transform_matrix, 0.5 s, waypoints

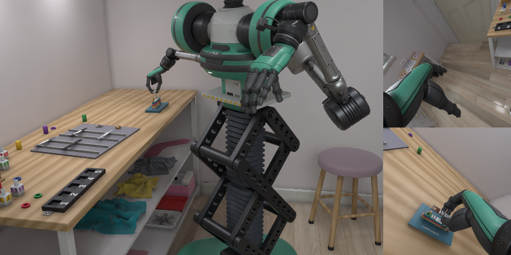R -115 -754 104, 1 -3 -100, 63 -77 3, 9, tips 16 35 124, 24 59 125, 7 58 125, -10 43 56, -22 42 51. L 321 404 333, 0 0 -100, -100 0 0, 96, tips 15 12 123, 21 -106 124, 4 -106 125, -13 -107 122, -28 -104 102. Base. Camera 1012 1027 576, -58 -75 -31, -79 62 -4
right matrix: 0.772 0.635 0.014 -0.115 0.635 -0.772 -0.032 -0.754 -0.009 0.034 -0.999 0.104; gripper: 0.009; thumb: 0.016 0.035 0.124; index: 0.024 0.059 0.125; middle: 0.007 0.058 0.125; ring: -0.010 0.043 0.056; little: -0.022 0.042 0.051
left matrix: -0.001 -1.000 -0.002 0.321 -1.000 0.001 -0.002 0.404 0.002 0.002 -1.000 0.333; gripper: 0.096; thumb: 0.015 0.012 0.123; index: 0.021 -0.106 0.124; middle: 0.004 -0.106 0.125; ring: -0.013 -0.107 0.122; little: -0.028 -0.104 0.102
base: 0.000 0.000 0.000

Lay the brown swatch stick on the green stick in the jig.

right matrix: 0.765 0.644 0.016 -0.117 0.644 -0.764 -0.032 -0.750 -0.008 0.035 -0.999 0.090; gripper: 0.000; thumb: 0.017 0.051 0.118; index: 0.022 0.051 0.122; middle: 0.005 0.050 0.122; ring: -0.010 0.044 0.056; little: -0.021 0.041 0.052
left matrix: -0.001 -1.000 -0.002 0.322 -1.000 0.001 -0.002 0.404 0.002 0.002 -1.000 0.333
